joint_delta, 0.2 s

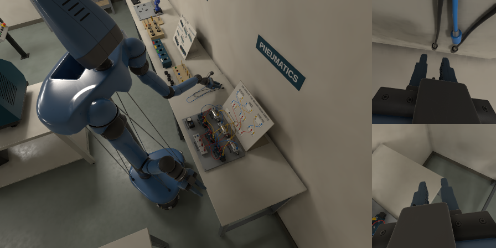R joints 20 5 140 0 -95 0, 504 -372 1138, 72 -26 -65, -34 -94 0, 26. L joints 52 17 64 43 -39 125, 524 636 848, 76 29 -58, -36 93 0, 26. Torso joints 736. Base. Camera 576 -658 2134, -17 55 -82, 98 16 -10

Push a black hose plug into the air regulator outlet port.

R499500499499500500500 L491523449515530484496 B500500500
